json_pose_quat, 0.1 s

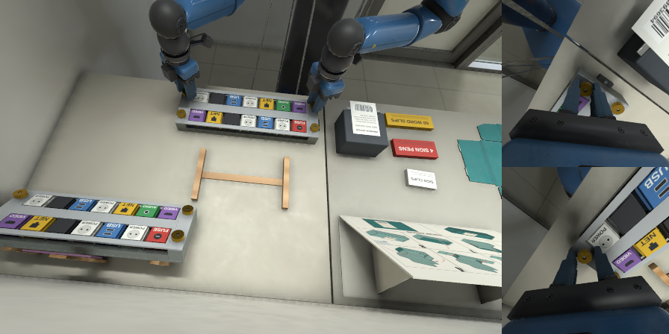R 346 -246 58, 0 0 -100, 31 95 0, 34. L 215 113 59, 0 0 -100, 71 70 0, 23. Base. Camera 737 106 644, -39 -12 -91, -42 91 6
{"right": {"position": [0.346, -0.246, 0.058], "rotation": [0.000, -0.158, -0.987, 0.001], "gripper": 0.034}, "left": {"position": [0.215, 0.113, 0.059], "rotation": [0.001, -0.385, -0.923, 0.001], "gripper": 0.023}, "base": [0.000, 0.000, 0.000]}

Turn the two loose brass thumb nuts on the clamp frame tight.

{"right": {"position": [0.347, -0.246, 0.058], "rotation": [0.000, 0.098, -0.995, 0.000]}, "left": {"position": [0.215, 0.113, 0.058], "rotation": [0.001, -0.605, -0.796, 0.001], "gripper": 0.013}}
